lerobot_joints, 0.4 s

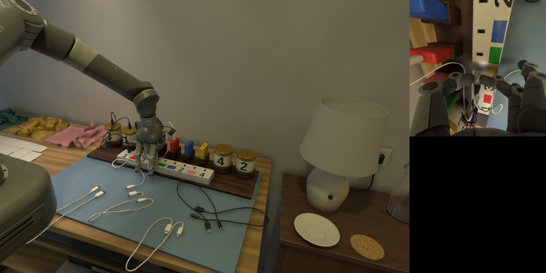R joints -40 74 -49 89 -85 -49 -33, 710 73 83, 23 3 -97, -97 -1 -23, 9, tips 0 -19 159, 30 95 176, 0 13 158, -30 95 177. Torso joints 975. Base. Camera -74 -423 627, 84 30 -45, 36 -93 4
{"j1.pos": -40.0, "j2.pos": 73.8, "j3.pos": -49.3, "j4.pos": 89.3, "j5.pos": -85.2, "j6.pos": -49.5, "j7.pos": -32.7, "grip.pos": 6, "thumb_x.pos": 0.0, "thumb_y.pos": -19.3, "thumb_z.pos": 159.1, "index_x.pos": 30.3, "index_y.pos": 94.7, "index_z.pos": 175.9, "middle_x.pos": 0.0, "middle_y.pos": 13.1, "middle_z.pos": 158.5, "ring_x.pos": -30.3, "ring_y.pos": 94.7, "ring_z.pos": 176.6, "t1.pos": 975.2, "forward.pos": 0.0, "left.pos": 0.0, "turn_left.pos": 0.0}

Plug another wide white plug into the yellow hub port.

{"j1.pos": -39.5, "j2.pos": 72.9, "j3.pos": -49.9, "j4.pos": 89.8, "j5.pos": -86.1, "j6.pos": -50.4, "j7.pos": -32.4, "grip.pos": 14, "thumb_x.pos": 0.0, "thumb_y.pos": -24.1, "thumb_z.pos": 158.1, "index_x.pos": 30.3, "index_y.pos": 121.0, "index_z.pos": 159.8, "middle_x.pos": 0.0, "middle_y.pos": 22.3, "middle_z.pos": 160.1, "ring_x.pos": -30.3, "ring_y.pos": 123.0, "ring_z.pos": 158.6, "t1.pos": 975.0, "forward.pos": 0.0, "left.pos": 0.0, "turn_left.pos": 0.0}
